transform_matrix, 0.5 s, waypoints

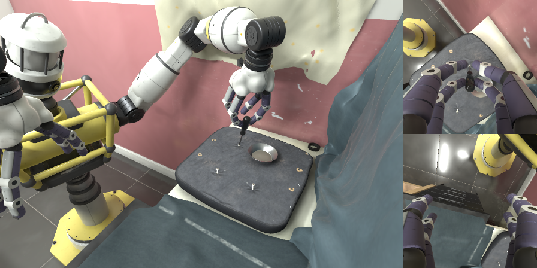R 479 -83 218, 0 0 -100, -58 81 0, 202, tips 29 -117 235, 29 116 235, -29 116 235, -29 -116 235. L 633 588 222, -23 14 -96, 39 92 4, 11, tips 29 19 235, 29 -18 235, -29 -22 235, -29 24 235. Camera 1106 -32 672, -62 53 -58, 65 76 0
right matrix: -0.813 -0.582 0.000 0.479 -0.582 0.813 0.001 -0.083 0.000 0.001 -1.000 0.218; gripper: 0.202; thumb: 0.029 -0.117 0.235; index: 0.029 0.116 0.235; middle: -0.029 0.116 0.235; ring: -0.029 -0.116 0.235
left matrix: -0.891 0.391 -0.232 0.633 0.366 0.920 0.144 0.588 0.269 0.043 -0.962 0.222; gripper: 0.011; thumb: 0.029 0.019 0.235; index: 0.029 -0.018 0.235; middle: -0.029 -0.022 0.235; ring: -0.029 0.024 0.235

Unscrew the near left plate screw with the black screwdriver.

right matrix: -0.813 -0.582 0.000 0.479 -0.582 0.813 0.000 -0.083 0.000 0.000 -1.000 0.218
left matrix: -0.845 -0.479 -0.239 0.634 -0.514 0.850 0.113 0.564 0.149 0.219 -0.964 0.214; gripper: 0.012; thumb: 0.029 0.019 0.234; middle: -0.029 0.026 0.209; ring: -0.029 -0.026 0.209
